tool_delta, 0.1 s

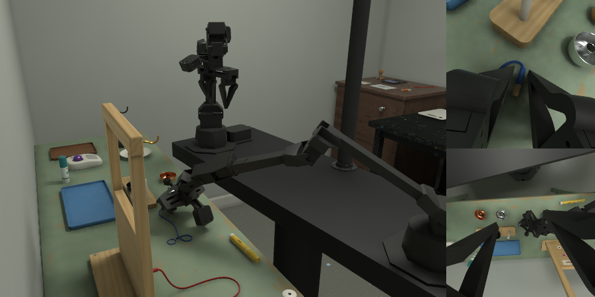R -17 255 1083, 0 100 -2, 61 -2 -79, 66. L -169 558 1011, -50 74 44, 66 -1 76, 20. Camera 571, 0 34 94, 100 1 0

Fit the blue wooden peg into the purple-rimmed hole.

R500500500 L500500500500500500500
